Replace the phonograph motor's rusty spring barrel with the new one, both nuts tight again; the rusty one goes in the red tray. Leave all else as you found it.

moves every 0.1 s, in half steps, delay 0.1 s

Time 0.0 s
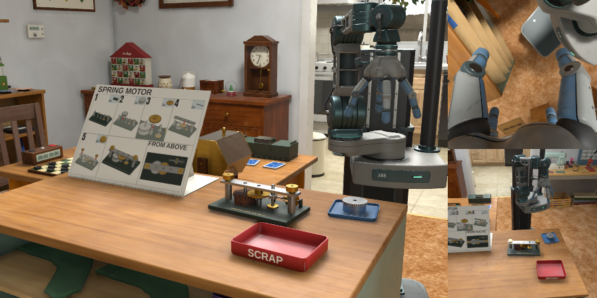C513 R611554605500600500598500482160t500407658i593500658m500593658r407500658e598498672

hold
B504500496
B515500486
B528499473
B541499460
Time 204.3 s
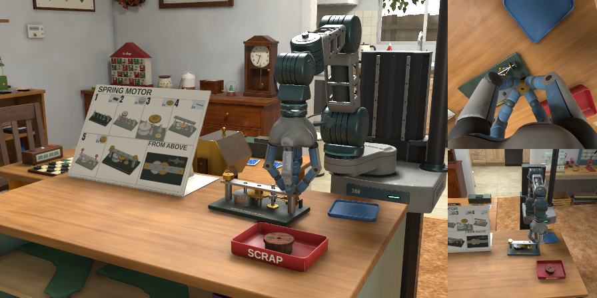C513 R539583526500600501458501409019t500481657i519500657m500519657r481500657e575500586

R500498498500616502500
R500498498500614502500
R500498498500614502500
R500498498500614500500
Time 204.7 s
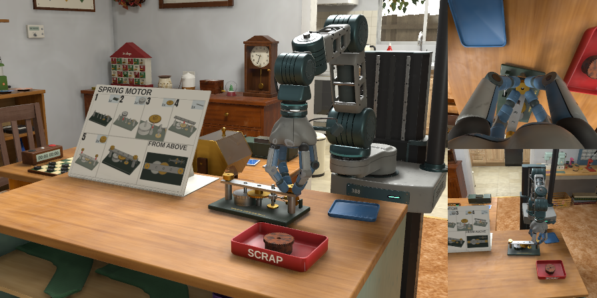C513 R539583526500600501405500470019t500481657i519500657m500519657r481500657e578500584

R500498498498614500500e510498494
R500498498500614500500
R500498498500616500500
R500498498500616500500
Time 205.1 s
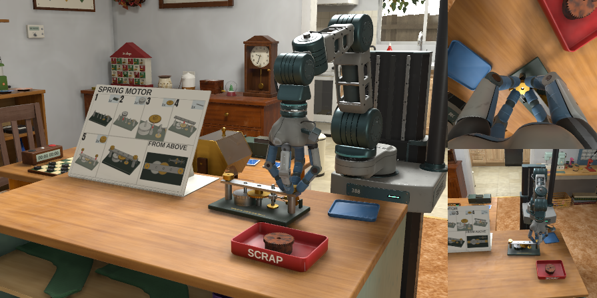C513 R539583526500600500414500550019t500481657i519500657m500519657r481500657e581499582

R500498500500616502500
R500498500500616502500m501464476r533500477
R500498500500600500500
R500500500500468500500
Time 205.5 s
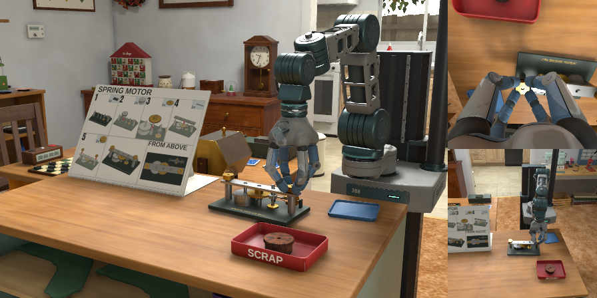C513 R539583526500600500478500598019t500481657i519500657m500520657r481500657e584499580

hold
hold
hold
hold
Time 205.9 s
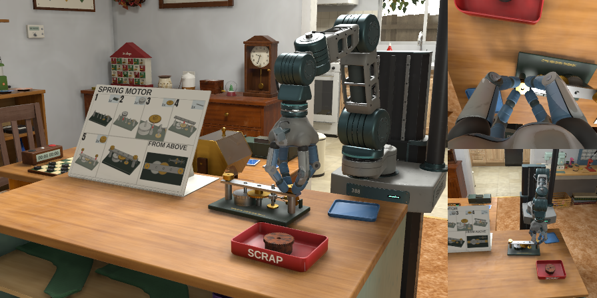C513 R539583526500600500465500594019t500482657i519500657m500520658r481500657e584499580

Rt500514493i477500488m500477487r522500488
Rt500503499i496500498m500496498r504500498
Rt500498500i502500500m500502500r498500500
Rt500496500i504500500m500504500r496500500
Rt500493500i507500500m500507500r493500500
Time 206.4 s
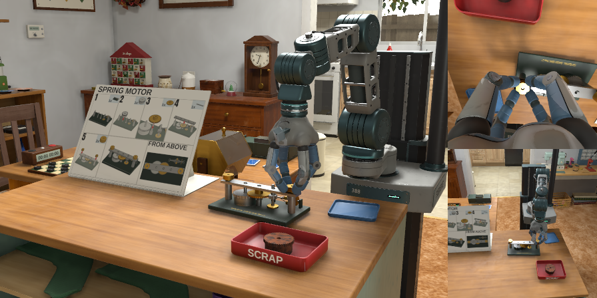C513 R539583526500600500466500594024t500480657i522500658m500522658r479500657e584499580

Rt500492500i507500499m500507499r492500500
Rt500495500m500504499r496500500
Ri502500500m500501500
R500492500t500491500i509500500m500509500r491500500
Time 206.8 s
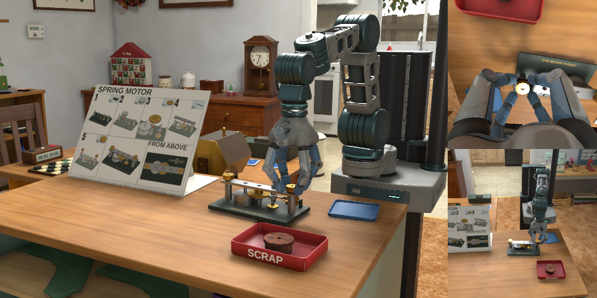C513 R539583526500600500465500594037t500472657i528500657m500528657r472500657e584499580

R500474500t500481500i519500500m500519500r481500500
R503450505i517500500m500517500
R513430517t500490500
R524422532
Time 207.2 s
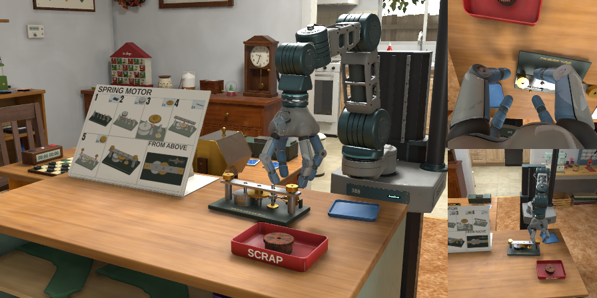C513 R539576527500600500465500594071t500455657i544500657m500544657r456500657e585499581

R534426549
R540436558
R542450559
R538462552
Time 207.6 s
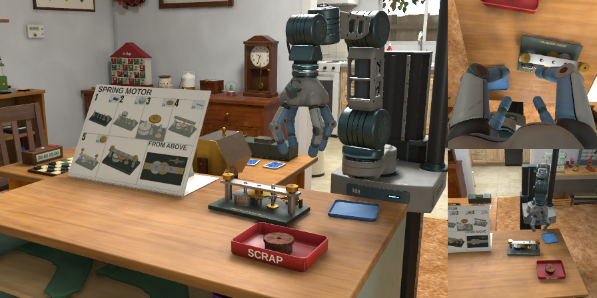C513 R547561537499600499465501594074t500453657i547500657m500547657r453500657e593497591

R528474539
R519484527
hold
hold
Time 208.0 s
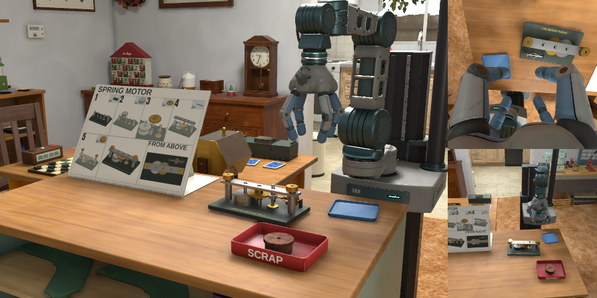C513 R552556545500600499465500594074t500453657i547500657m500547657r453500657e600497599

hold
R500500500
hold
hold
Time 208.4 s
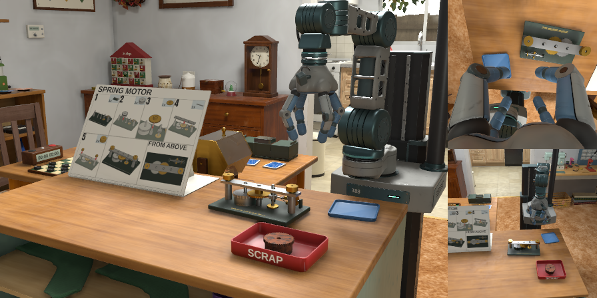C513 R552556545500600500465500594074t500453657i547500657m500547657r453500657e600497599

hold
hold
hold
hold
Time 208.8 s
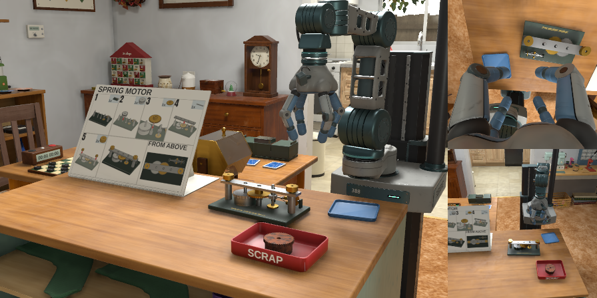C513 R552556545500600500465500594074t500453657i547500657m500547657r453500657e600497599

hold
hold
hold
hold
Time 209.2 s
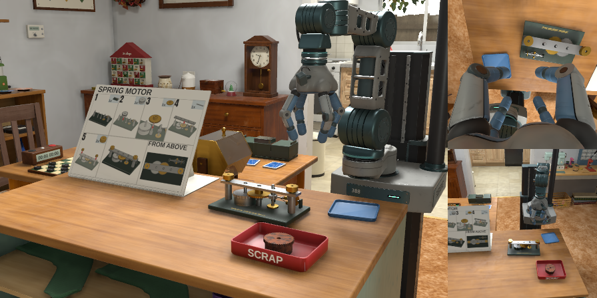C513 R552556545500600500465500594074t500453657i547500657m500547657r453500657e600497599

done
